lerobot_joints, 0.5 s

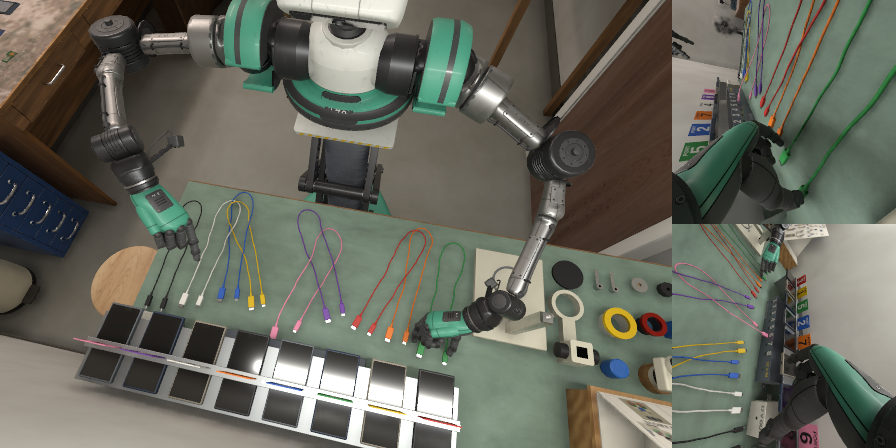R joints 75 85 -62 120 95 -55 -38, 475 -278 236, 34 -16 -93, 43 90 0, 72, tips 15 -12 123, 15 105 124, 6 44 74, -10 40 66, -22 38 60. L joints 63 68 -79 83 124 -43 -122, 544 322 18, 57 -1 -82, 15 98 9, 48, tips 15 -3 124, 15 -90 125, 6 -43 74, -10 -40 66, -22 -39 60. Torso joints 265. Base. Camera 671 110 909, -41 -9 -91, -20 98 0
{"right_j1.pos": 74.9, "right_j2.pos": 84.9, "right_j3.pos": -61.6, "right_j4.pos": 120.2, "right_j5.pos": 94.7, "right_j6.pos": -54.9, "right_j7.pos": -37.7, "right_grip.pos": 75, "right_thumb_x.pos": 15.1, "right_thumb_y.pos": -12.3, "right_thumb_z.pos": 123.0, "right_index_x.pos": 15.1, "right_index_y.pos": 105.4, "right_index_z.pos": 123.7, "right_middle_x.pos": 6.0, "right_middle_y.pos": 43.7, "right_middle_z.pos": 74.3, "right_ring_x.pos": -9.9, "right_ring_y.pos": 40.0, "right_ring_z.pos": 65.8, "right_little_x.pos": -21.6, "right_little_y.pos": 38.4, "right_little_z.pos": 60.2, "left_j1.pos": 63.3, "left_j2.pos": 67.6, "left_j3.pos": -78.7, "left_j4.pos": 82.9, "left_j5.pos": 124.5, "left_j6.pos": -43.3, "left_j7.pos": -122.3, "left_grip.pos": 50, "left_thumb_x.pos": 14.6, "left_thumb_y.pos": -3.5, "left_thumb_z.pos": 124.4, "left_index_x.pos": 14.8, "left_index_y.pos": -90.2, "left_index_z.pos": 125.2, "left_middle_x.pos": 6.4, "left_middle_y.pos": -43.5, "left_middle_z.pos": 73.8, "left_ring_x.pos": -9.9, "left_ring_y.pos": -40.1, "left_ring_z.pos": 66.2, "left_little_x.pos": -21.7, "left_little_y.pos": -38.8, "left_little_z.pos": 59.5, "t1.pos": 264.9, "forward.pos": 0.0, "left.pos": 0.0, "turn_left.pos": 0.0}

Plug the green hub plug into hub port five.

{"right_j1.pos": 74.9, "right_j2.pos": 84.9, "right_j3.pos": -61.6, "right_j4.pos": 120.2, "right_j5.pos": 94.7, "right_j6.pos": -54.9, "right_j7.pos": -37.7, "right_grip.pos": 75, "right_thumb_x.pos": 14.9, "right_thumb_y.pos": -12.0, "right_thumb_z.pos": 123.1, "right_index_x.pos": 15.4, "right_index_y.pos": 105.7, "right_index_z.pos": 124.2, "right_middle_x.pos": 5.9, "right_middle_y.pos": 43.9, "right_middle_z.pos": 74.0, "right_ring_x.pos": -9.9, "right_ring_y.pos": 40.0, "right_ring_z.pos": 66.4, "right_little_x.pos": -21.4, "right_little_y.pos": 38.4, "right_little_z.pos": 60.1, "left_j1.pos": 63.4, "left_j2.pos": 67.7, "left_j3.pos": -79.1, "left_j4.pos": 85.1, "left_j5.pos": 122.7, "left_j6.pos": -41.8, "left_j7.pos": -119.8, "left_grip.pos": 50, "left_thumb_x.pos": 14.7, "left_thumb_y.pos": -3.4, "left_thumb_z.pos": 124.5, "left_index_x.pos": 15.4, "left_index_y.pos": -89.8, "left_index_z.pos": 124.7, "left_middle_x.pos": 6.5, "left_middle_y.pos": -44.0, "left_middle_z.pos": 73.2, "left_ring_x.pos": -9.9, "left_ring_y.pos": -40.1, "left_ring_z.pos": 66.1, "left_little_x.pos": -21.5, "left_little_y.pos": -38.8, "left_little_z.pos": 59.6, "t1.pos": 264.9, "forward.pos": -0.1, "left.pos": 0.0, "turn_left.pos": 0.0}
